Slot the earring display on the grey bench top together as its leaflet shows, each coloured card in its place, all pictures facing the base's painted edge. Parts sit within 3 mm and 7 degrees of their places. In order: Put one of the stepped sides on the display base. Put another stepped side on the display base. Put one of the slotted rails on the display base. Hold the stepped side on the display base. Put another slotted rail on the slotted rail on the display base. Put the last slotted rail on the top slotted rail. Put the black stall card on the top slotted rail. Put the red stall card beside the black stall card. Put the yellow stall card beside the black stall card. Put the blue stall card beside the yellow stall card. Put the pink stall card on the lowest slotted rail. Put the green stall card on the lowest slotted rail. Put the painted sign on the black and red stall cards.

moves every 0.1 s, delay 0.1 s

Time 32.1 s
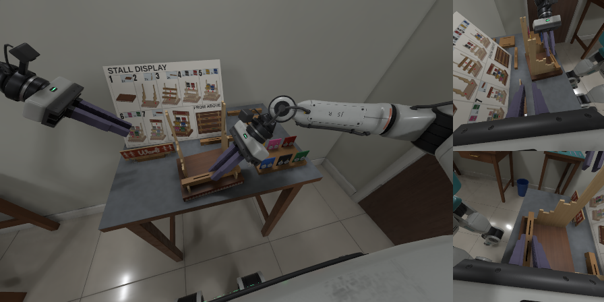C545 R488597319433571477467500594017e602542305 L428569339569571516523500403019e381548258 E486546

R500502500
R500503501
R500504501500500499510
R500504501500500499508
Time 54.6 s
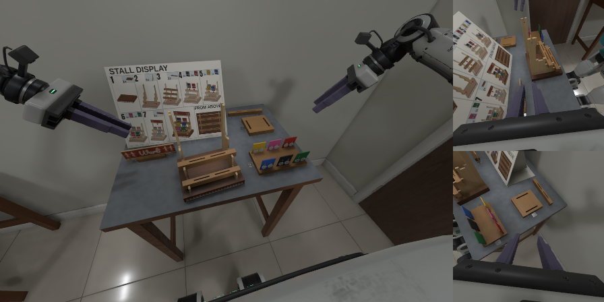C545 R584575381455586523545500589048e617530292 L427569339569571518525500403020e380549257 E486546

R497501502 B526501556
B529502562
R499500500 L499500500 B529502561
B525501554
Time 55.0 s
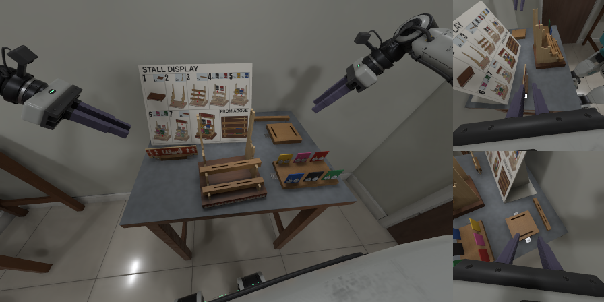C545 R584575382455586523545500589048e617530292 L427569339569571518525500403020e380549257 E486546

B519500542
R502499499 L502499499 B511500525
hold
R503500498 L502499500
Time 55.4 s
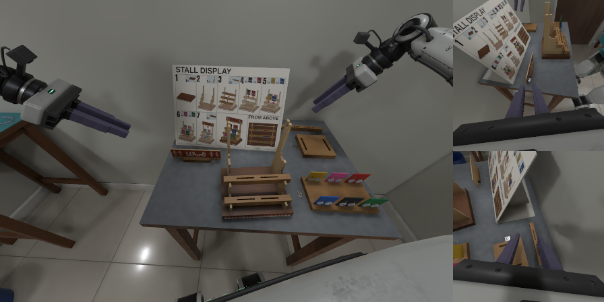C545 R584575381456587523545500589048e617530292 L427569339569570517525500403020e380549256 E486546

hold
R500500500
hold
hold
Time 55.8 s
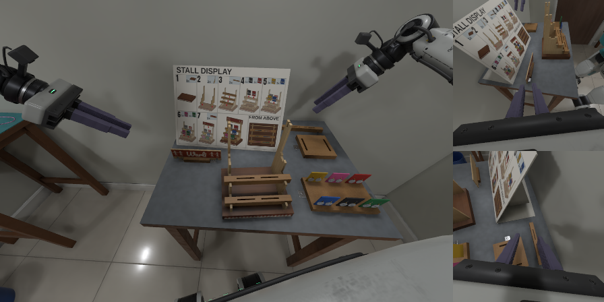C545 R584575381455586523545500589048e617530292 L427569339569570517525500403020e380549257 E486546

hold
E498504
E492514
E487524
E488523
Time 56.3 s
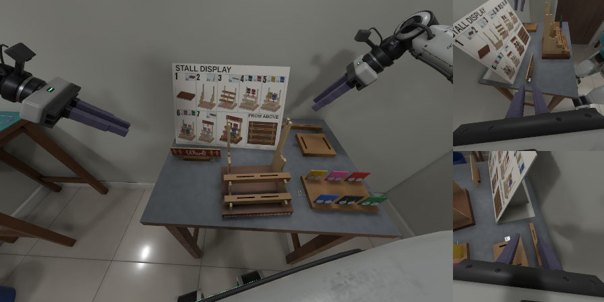C547 R581574383455586522544500590048e616529294 L425569338568570519527500404020e380548255 E485548

hold
hold
hold
hold
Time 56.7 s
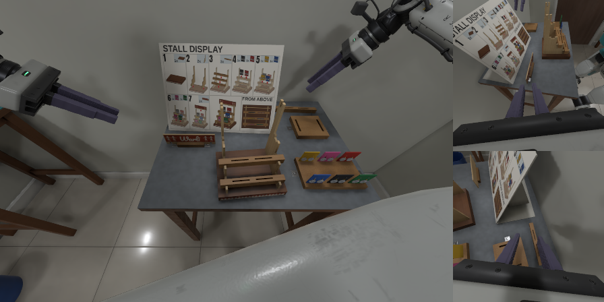C550 R576573387454586521540500591048e614528299 L422567336568570521530500405020e379547252 E483552

hold
hold
R500495501
R500493503
R500503507
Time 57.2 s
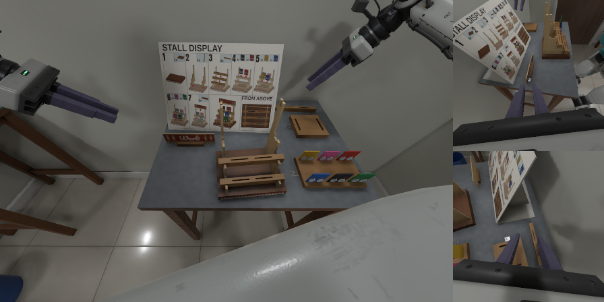C550 R576571388454586521540500592048e613528300 L422567336568570521530500405020e379547252 E483552

R500519512
R499534516
R499543519
R499543516
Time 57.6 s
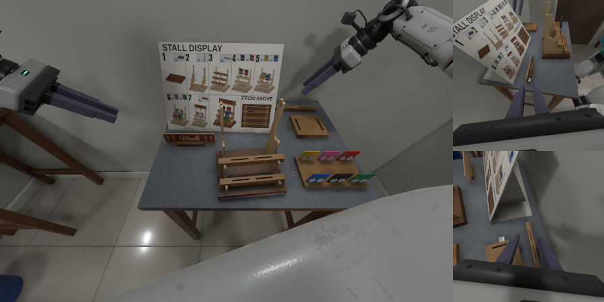C550 R576584394454586520540500592048e607532306 L422567336568571521530500405020e379547252 E483552

R500538512
R500527507
R500518503
R501508501
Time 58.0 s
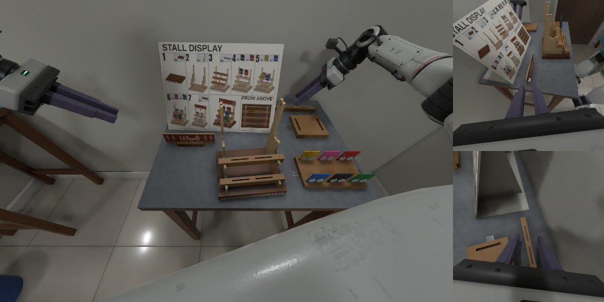C550 R575597397454586520540500592048e603537309 L422567336568571521530500405020e379547252 E483552

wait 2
R500500500
R500501500
R500506500
R500511499
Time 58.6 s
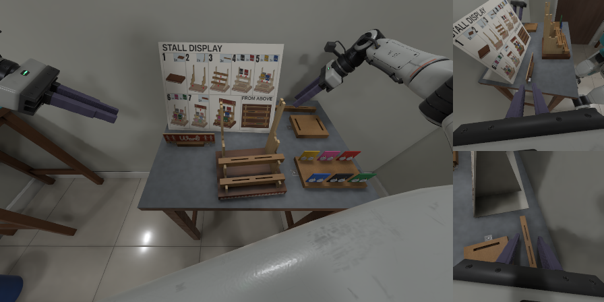C550 R576598398454586520540500592048e603537309 L422567336568570521530500405020e379547252 E483552

R500515500
R500516500
R500512500
R500508500
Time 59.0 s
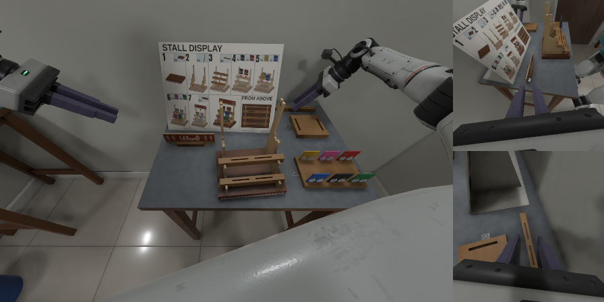C550 R576604397454586520540500592048e603540309 L422567336568570521530500405020e379547252 E483552

hold
hold
R500500500499500500460
R500500500499500500460
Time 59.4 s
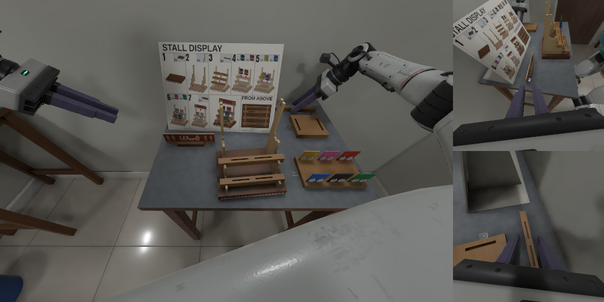C550 R576606397454586520540500592048e603540309 L422567336568570521530500405020e379547252 E483552

R500500500500500500460
hold
R501500500500500500460
R500500500500500500474
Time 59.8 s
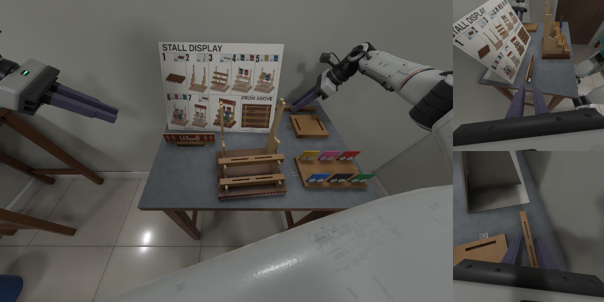C550 R576605397454586520540500591026e602540309 L422567336568570521530500405020e379547252 E483552

hold
hold
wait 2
R500490499500499500500 L498492499500498500500
R500477499500498500500 L493486498500497500500
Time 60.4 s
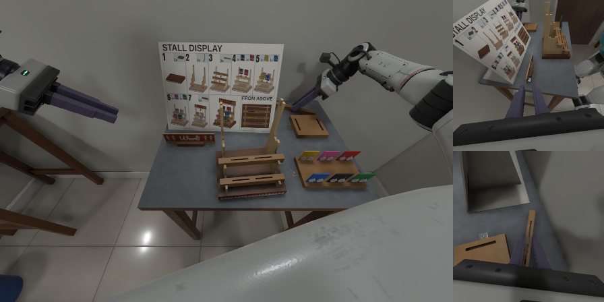C550 R576605397454586520540500591017e602540309 L422567336568570521530500405020e379547252 E483552

R499462496500496500500 L483487493500495500500
R498454492500494500500 L472495489500494500500
R497450487500493500500 L463502485500493500500
R496452481500493500500 L458507482500491500500
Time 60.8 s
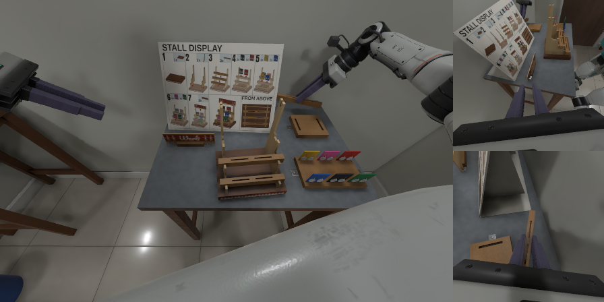C551 R575591396453587518535500594017e603534309 L415563333566571526537500407020e376545247 E483552

R495457472499493500500 L460509483500492500500
R493463464499493500500e523487479 L466508486500493500500
R491472457500493501500 L477506491500495500500
R487479453499493501500 L486504494500497500500
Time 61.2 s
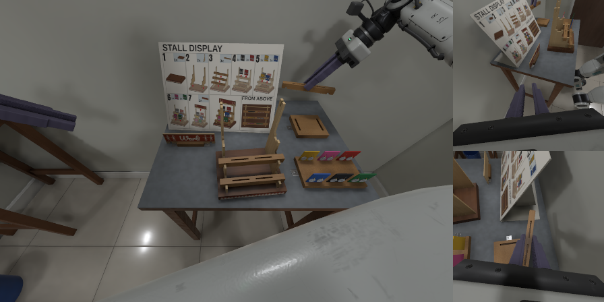C550 R573572384452587513525500597017e611528302 L398566326562570534548500412020e371546235 E483552

R481487457499493501500 L493503497
R472492465499493501500
R461500480499493501500
R453506494499493500500
